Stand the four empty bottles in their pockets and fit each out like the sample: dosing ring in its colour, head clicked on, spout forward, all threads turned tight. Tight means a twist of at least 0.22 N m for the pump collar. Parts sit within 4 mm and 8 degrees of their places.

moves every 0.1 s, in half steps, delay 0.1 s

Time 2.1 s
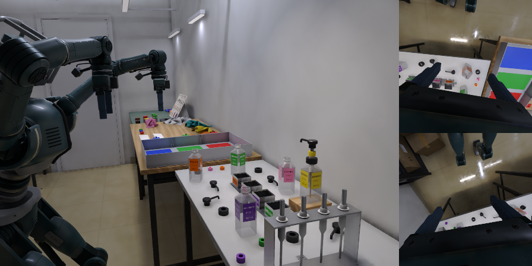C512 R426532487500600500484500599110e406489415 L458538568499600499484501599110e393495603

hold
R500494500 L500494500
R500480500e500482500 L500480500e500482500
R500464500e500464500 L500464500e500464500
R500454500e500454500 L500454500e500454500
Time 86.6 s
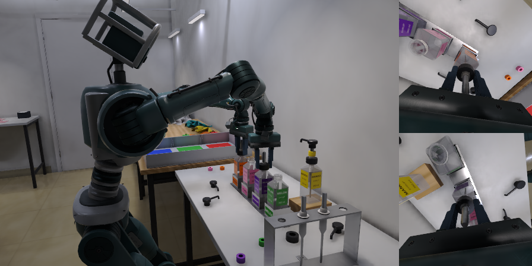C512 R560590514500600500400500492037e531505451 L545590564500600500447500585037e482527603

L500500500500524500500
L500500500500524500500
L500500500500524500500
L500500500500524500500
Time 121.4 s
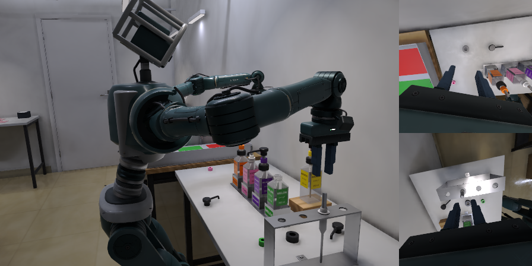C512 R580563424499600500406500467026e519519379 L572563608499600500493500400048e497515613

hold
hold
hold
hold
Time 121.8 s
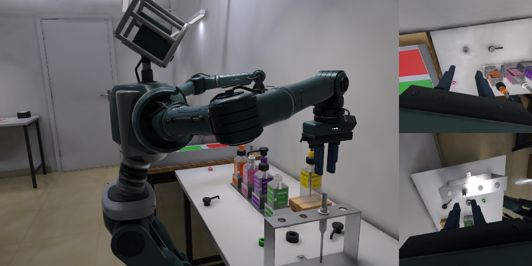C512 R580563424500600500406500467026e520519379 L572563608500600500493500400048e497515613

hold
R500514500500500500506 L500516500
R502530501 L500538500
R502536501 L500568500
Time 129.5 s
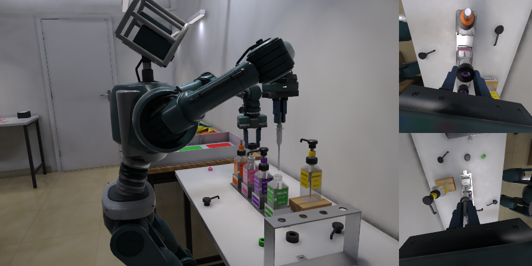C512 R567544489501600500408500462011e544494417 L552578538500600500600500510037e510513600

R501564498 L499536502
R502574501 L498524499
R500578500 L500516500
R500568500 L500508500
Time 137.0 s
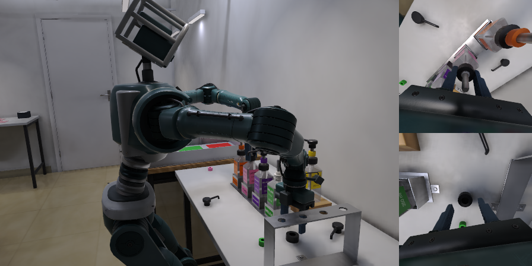C512 R570618455500600500553500415057e540528395 L551589538500600500566500575037e511525601

hold
hold
hold
R500502500500498500500 L500500500500488500500
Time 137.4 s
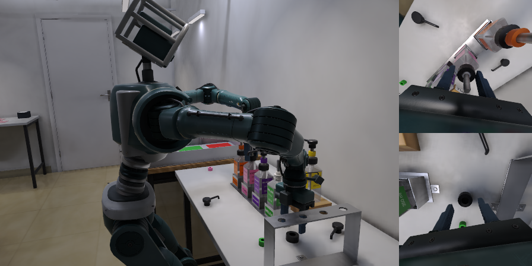C512 R570618455500600500553500415057e540528395 L551589538500600500566500575049e511525601

R500504500500492500500 L500500500500446500500
R500508500500484500500 L499500502498406499500
R499514502500474500500 L499500502499388497500
R497520501498470499500 L500502500498384499500
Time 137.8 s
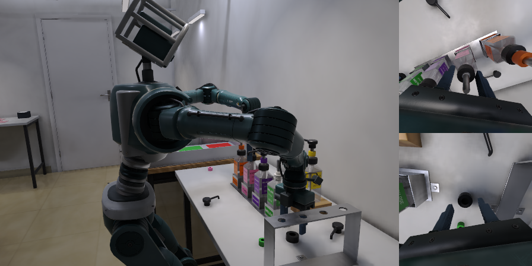C512 R570619455500600501560500420057e540529395 L551589539500600500525500597049e511525601

R499524502500468500500 L500500500498382499500e501496498
R500526500500468500500 L500500500498380499500
R500528500500476500500 L500500500500384500500
R500528500500486500460 L500500500498382499500e502492496
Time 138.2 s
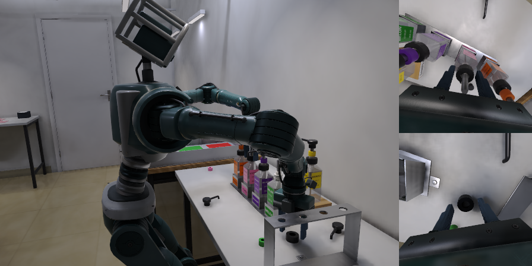C512 R570624455500600500576500436057e541530397 L551589539500600500443500582049e511525601

R500518500500494500460 L500500500498382499500
R500506500500498500460 L500500500498382499500
R500500500500500500460 L500500500498382499500
R500500500500500500463 L500500500498384499500
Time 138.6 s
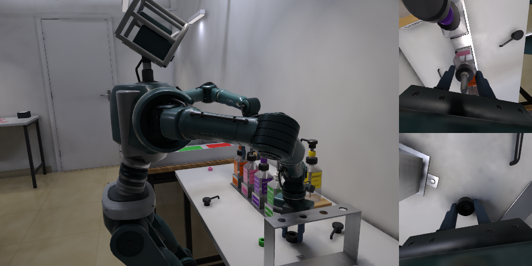C512 R570627455500600500579500439037e542532398 L551589539500600500400500509049e511524601

L500500500498384499500e501494498
L500500500498384499500
L500500500498382499500
R500500500 L500500500498382499500e502494496
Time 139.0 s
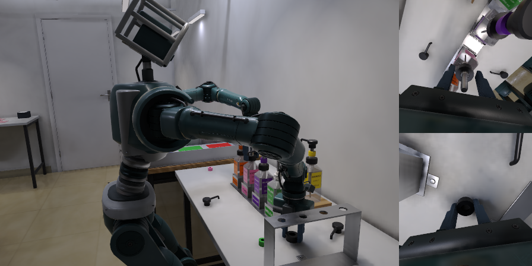C512 R570627455500600500579500439037e542532398 L551589539500600500427500431049e511523601

L500500500500382500500
L500500500500384500500
L500500500498384499500
L500500500498382499500e497488501
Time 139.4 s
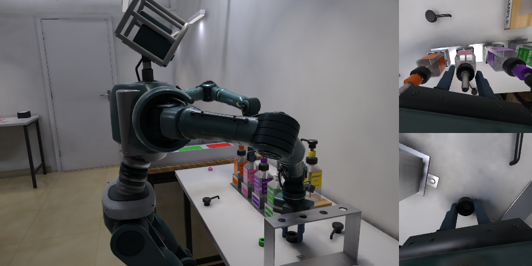C512 R570627455500600500579500439037e542532398 L551589539500600500505500400049e511522601

L500500500498382499500
L500500500500392500500
L500500500500434500500
L500500500
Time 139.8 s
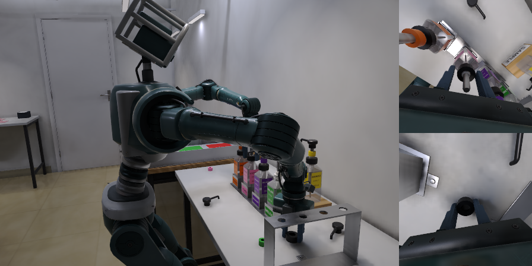C512 R570627455500600500579500439037e542532398 L551589539500600500575500434049e511521600

hold
hold
L500500500500500500460
L500500500500500500460
L500500500500500500460
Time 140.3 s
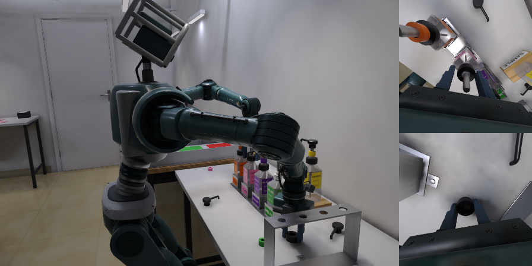C512 R570627455500600500579500439037e542532398 L551589539500600500577500437043e511521600

L500500500500500500461
hold
hold
R500494500 L500500500500512500500
R499474502500494500500 L500500500500552500500
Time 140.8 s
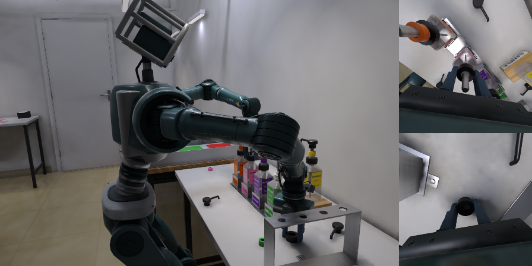C512 R570627455500600500579500439037e542532398 L551589539500600500577500437036e511521600

R500446504500482500500 L500500500500594500500
R500418509500458500500e488464488 L500500500502614501500
R499398515500436500500e489456490 L500502500502616501500
R496388525499426502500e492454494 L500500500502618501500
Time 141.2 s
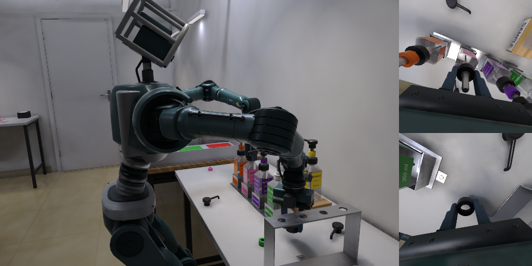C512 R570617456501600500588500452037e540527396 L551589539500600500531500405036e511522600

R496384536499420502500e501458507 L500500500500620500500
R496388545499420502500e507458517 L500500500502618501500
R494390553499420502500e513458527 L500500500502618501500
R495394560500420500500e517454538 L500500500502618501500
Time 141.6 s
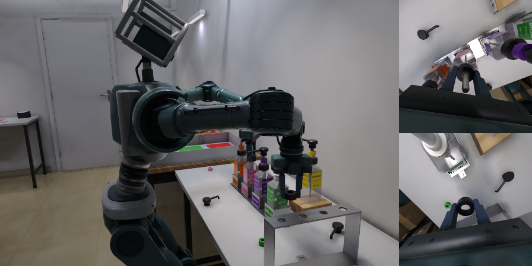C512 R569593463500600500600500506037e540518396 L551589539500600500448500415036e511523601

R495402569500420500500 L499502502502618501500
R495412578500422500500 L499502502502618501500
R494430580500428500500 L500502500502616501500
R495464569502448501500 L500502500502616501500
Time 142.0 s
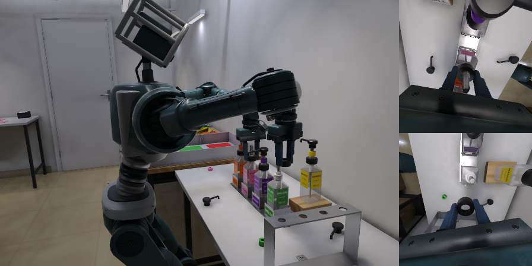C512 R568572478501600500579500561037e544509406 L551589539501600500401500485036e511524601

R496498554502468501500 L500502500502618501500
R499526529500486500500 L500502500504618502500
R501538512500496500500 L500502500504620502500e500496500
R500540500 L499502502502618501500
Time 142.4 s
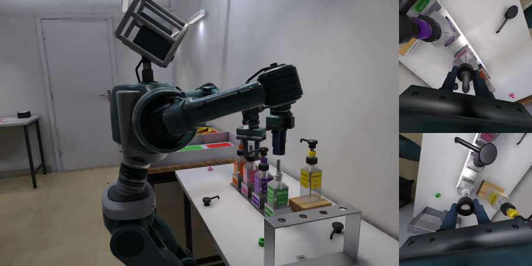C512 R567569489500600500560500580037e549508416 L551589538500600500424500564036e511525601

R501534498 L499502502502618501500
R500520500 L500502500503618499500
R500508500 L500502500503618499500
R500502500 L500502500503618499500
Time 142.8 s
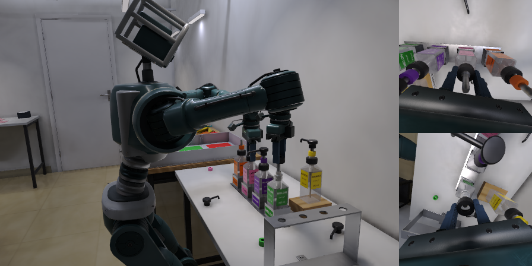C512 R567576489500600500560500580037e550511416 L551589539500600499499501600036e511526601

L500502500502608501500
L500502500502566501500
hold
hold
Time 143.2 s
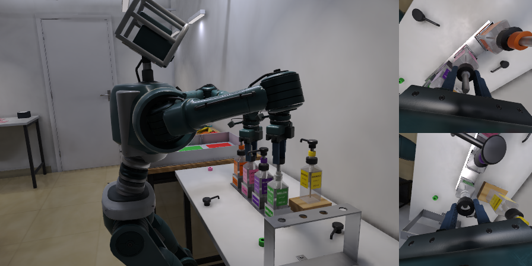C512 R567576489500600500560500580037e550511416 L551589538500600500565500576036e511526601

L499502502500500500512
hold
hold
hold
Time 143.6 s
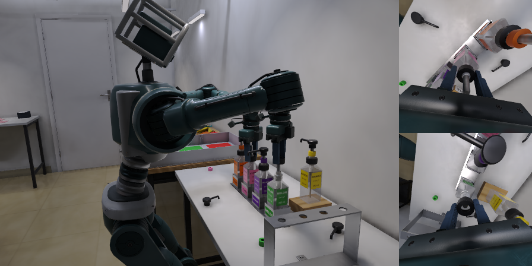C512 R567576489500600500560500580037e550511416 L551590539500600500566500575045e511527601

hold
L502498501501470498500
L502498501499424497500e502492496
L501498498498394499500
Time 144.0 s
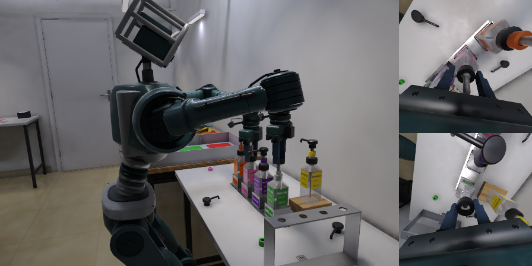C512 R567576489500600500560500580037e550511416 L551589539500600500559500580048e511526601

L500500500498384499500
L500500500498382499500
L498500499498382499500e501496498
L498500499498384499500
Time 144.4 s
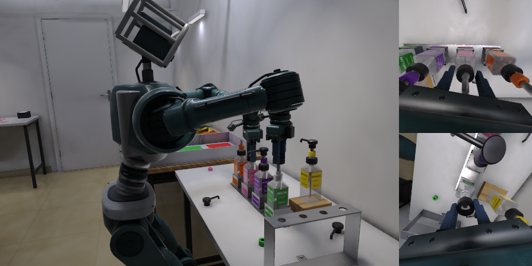C512 R567576489500600500560500580037e550511416 L551589539500600500482500598048e511526601

L500500500498382499500
L500500500498382499500e501496498
L500500500498382499500
L500500500498382499500
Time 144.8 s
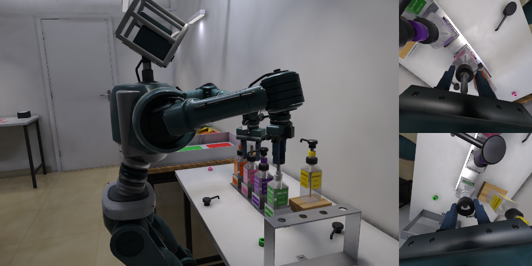C512 R567576489500600500560500580037e550511416 L551589539500600500414500551048e511525601

L500500500498382499500e501494498
R500514500 L500500500498382499500
R497536501 L500500500498382499500
R497546501e504512504 L500500500498384499500
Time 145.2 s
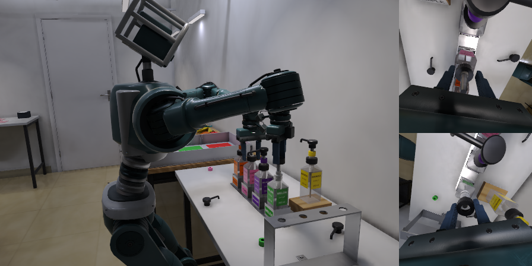C512 R567577489500600500560500580037e550511416 L551589539500600500406500467048e511524601

R500540500 L500500500498382499500e502494496
R500528500 L500500500498382499500
R500520500 L500500500498384499500
R500512500 L500500500500382500500e502494496
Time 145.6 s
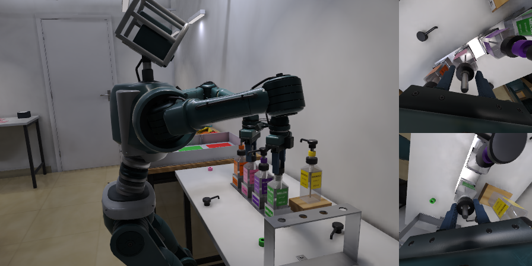C512 R567585489500600500560500580037e551513417 L551589539500600500463500407048e511523601

R500506500 L500500500500382500500
L500500500498384499500
R497502501 L500500500498384499500e497488501
L500500500500412500500
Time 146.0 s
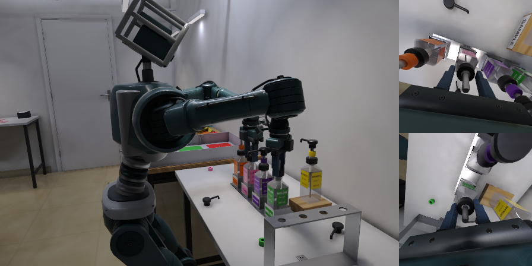C512 R567587489500600500560500580037e551514417 L551589539500600500546500411048e511522601

R500504500 L501498498500458500500
R500506500 L500500500
hold
hold
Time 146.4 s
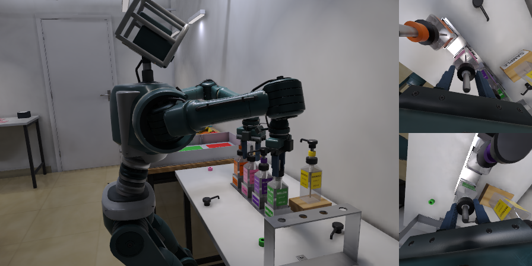C512 R567587489500600500560500580037e551515417 L551589539500600500577500436048e511521600

hold
hold
L500500500500500500460
L500500500500500500460
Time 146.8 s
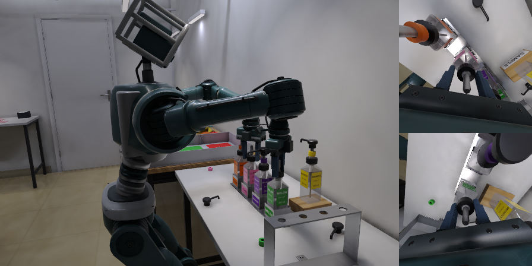C512 R567588489500600500560500580037e551515417 L551589539500600500577500436048e511521600

L500500500500500500460
L500500500500500500463
hold
R500500500
R500502500
R500504500500518500500 L500500500500530500500
